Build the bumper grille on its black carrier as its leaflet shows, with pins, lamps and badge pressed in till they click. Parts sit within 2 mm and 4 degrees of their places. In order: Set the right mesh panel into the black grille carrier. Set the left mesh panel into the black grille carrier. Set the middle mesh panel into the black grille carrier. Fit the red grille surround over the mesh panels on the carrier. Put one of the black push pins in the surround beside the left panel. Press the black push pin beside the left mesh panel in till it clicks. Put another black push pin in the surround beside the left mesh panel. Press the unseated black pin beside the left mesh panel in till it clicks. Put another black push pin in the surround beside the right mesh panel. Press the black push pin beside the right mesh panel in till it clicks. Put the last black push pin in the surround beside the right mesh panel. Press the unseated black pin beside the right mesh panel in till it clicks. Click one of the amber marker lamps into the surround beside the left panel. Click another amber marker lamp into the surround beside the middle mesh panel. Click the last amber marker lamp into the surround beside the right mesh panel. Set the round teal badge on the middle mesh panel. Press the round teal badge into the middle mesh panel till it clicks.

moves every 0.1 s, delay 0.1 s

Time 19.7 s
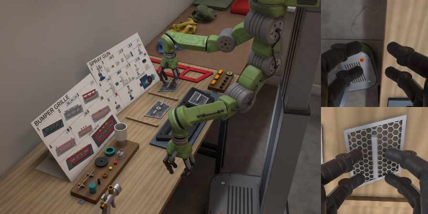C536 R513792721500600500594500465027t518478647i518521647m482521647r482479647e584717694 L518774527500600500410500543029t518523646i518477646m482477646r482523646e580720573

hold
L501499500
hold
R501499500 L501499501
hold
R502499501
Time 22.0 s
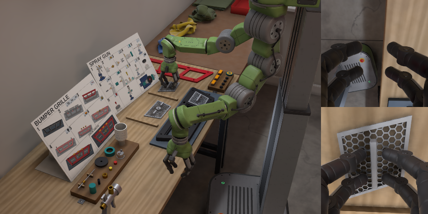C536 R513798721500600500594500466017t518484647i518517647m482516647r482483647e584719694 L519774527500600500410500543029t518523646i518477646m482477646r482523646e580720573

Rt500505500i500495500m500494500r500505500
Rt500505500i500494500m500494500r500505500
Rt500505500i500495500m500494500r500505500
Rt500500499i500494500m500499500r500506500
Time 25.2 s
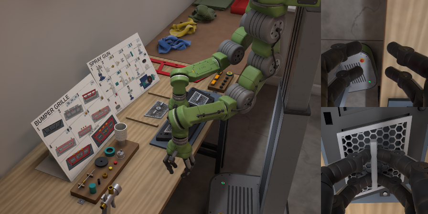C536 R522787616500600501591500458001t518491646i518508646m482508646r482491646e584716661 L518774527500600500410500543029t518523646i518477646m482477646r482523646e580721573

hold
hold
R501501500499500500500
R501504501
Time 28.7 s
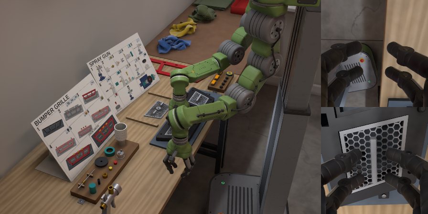C536 R522787616501600500591499458033t518475647i518524647m482524647r482476647e584717661 L518774527500600500410500543029t518523646i518477646m482477646r482523646e580721573

R498481508
R492485522
R486491537500501500500
R482496546
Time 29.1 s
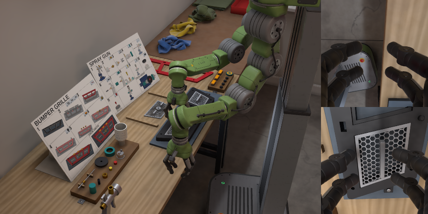C536 R520780622501600499590499457044t518470647i518530647m482530647r482470647e584716663 L519774527500600500410500543029t518523646i518477646m482477646r482523646e580721573

R481499550501501501500
R481501551501501501500
R481502550
R480504550501501500500e490495513 Le499501500
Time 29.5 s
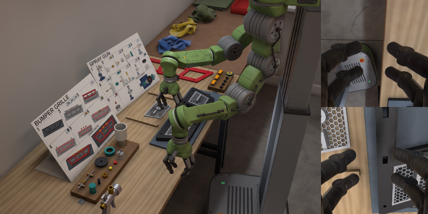C536 R511780644501600499590499456044t518470647i518530647m482530647r482470647e583716671 L518774527500600500410500543029t518523646i518477646m482477646r482523646e580721573

R480507549e488496513
R482513546500501501500e488499512
R486519540
R491520525501501501500
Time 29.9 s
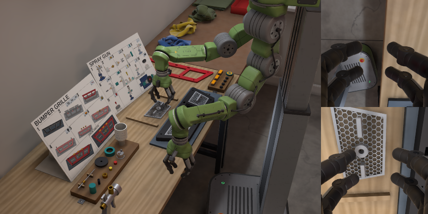C536 R502785664501600499589499455044t518470647i518530647m482530647r482470647e579715676 L518774527500600500410500543029t518523646i518477646m482477646r482523646e580722573

R497519510
R501511503
R502503501
hold
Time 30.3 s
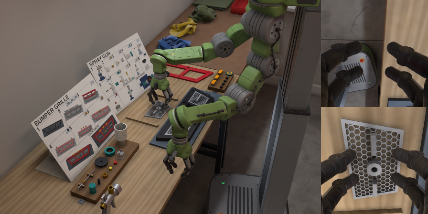C536 R501792669500600500589500454044t518470647i518530647m482530647r482470647e576716678 L518774527500600500410500543029t518523646i518477646m482477646r482523646e580722573

hold
R500507501
R500514501
R501515500
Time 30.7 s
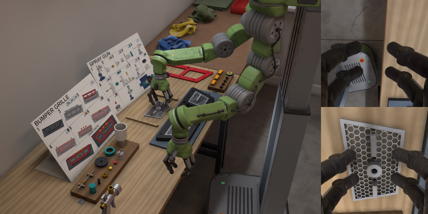C536 R501793669500600500589500454044t518470647i518530647m482530647r482470647e576716678 L519774527500600500410500543029t518523646i518477646m482477646r482523646e580722573

R501512500
hold
hold
hold
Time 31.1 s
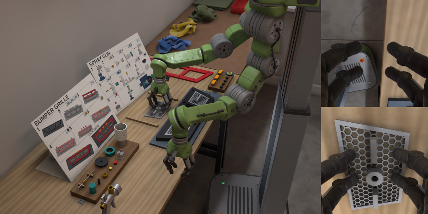C536 R500798669500600500589500454044t518470647i518530647m482530647r482470647e575717678 L518774527500600500410500543029t518523646i518477646m482477646r482523646e580722573

R501500501
Rt500503500i500497500m500497500r500503500
Rt500505500i500495500m500495500r500505500
Rt500505500i500495500m500495500r500505500
Rt500505500i500495500m500495500r500505500
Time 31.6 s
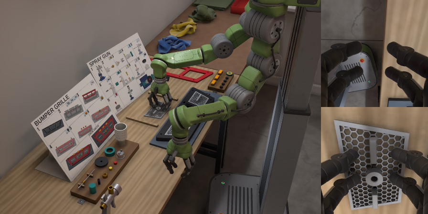C536 R500798669500600500589500454038t518474647i518527647m482527647r482474647e575717678 L519774527500600500410500543029t518523646i518477646m482477646r482523646e580722573

Rt500505500i500495500m500495500r500505500
Rt500505500i500495500m500495500r500505500
Rt500505500i500495500m500495500r500505500
Rt500505500i500495500m500495500r500505500
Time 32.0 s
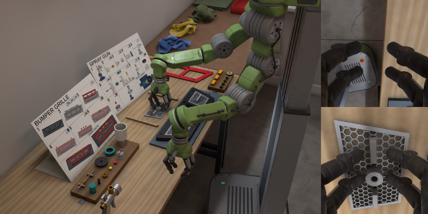C536 R500798669500600500589500454026t518480647i518522647m482521647r482479647e575717678 L518774527500600500410500543029t518523646i518477646m482477646r482523646e580722573

Rt500505500i500495500m500495500r500505500
Rt500505500i500495500m500495500r500501500
Rt500505500i500495500m500499500
Rt500505500i500495500
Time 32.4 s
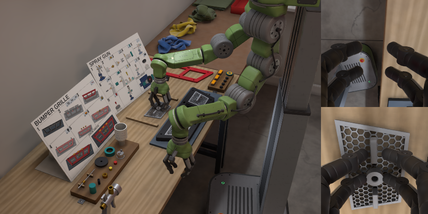C536 R500798669500600500589500454014t518486647i518516647m482518647r482481647e575717678 L518774527500600500410500543029t518523646i518477646m482477646r482523646e580722573

Rt500505500i500495500
Rt499500500i500495500
Rt500499500i500495500
Rt500501500i500499500
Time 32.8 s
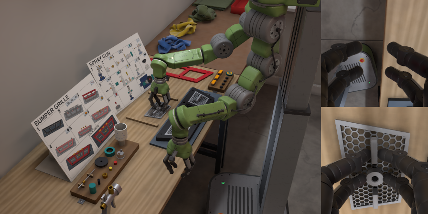C536 R500798669500600500589500454006t518488647i518511647m482518647r482481647e575717678 L518774527500600500410500543029t518523646i518477646m482477646r482523646e580722573

Rt500512496i500487494m500485495r500515495
Rt500521490i500475486m500472487r500528487
R501498500t500526484i500466477m500464479r500536479
R504487499t500525485r500535480
R508474497t500524486i500466478r500534481
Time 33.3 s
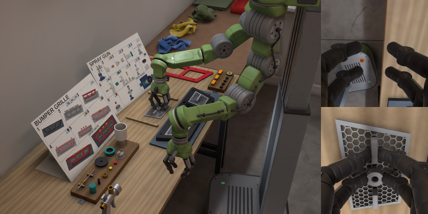C536 R501798669500600500589500454002t518492646i518510646m482516646r482484646e575717678 L518774527500600500410500543029t518523646i518477646m482477646r482523646e580722573

R521470492500499500500t500523486
R534473485
R543481481500499500500
R547488479500499499500
